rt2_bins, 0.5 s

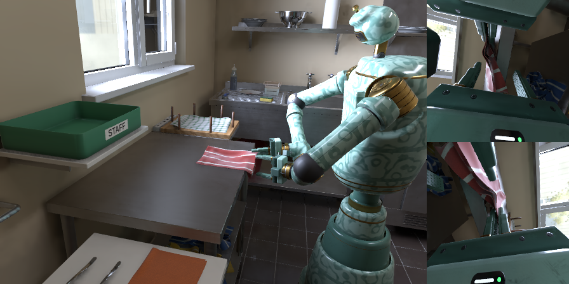R 477 -77 899, 98 17 -11, 11 1 99, 5. L 443 -1 870, 92 -38 -10, -10 4 -99, 70. Base. Camera 352 1234 1413, 22 -91 -34, -97 -25 3

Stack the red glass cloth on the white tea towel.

0 128 128 128 128 128 128 255 153 115 132 127 126 121 107 128 128 128
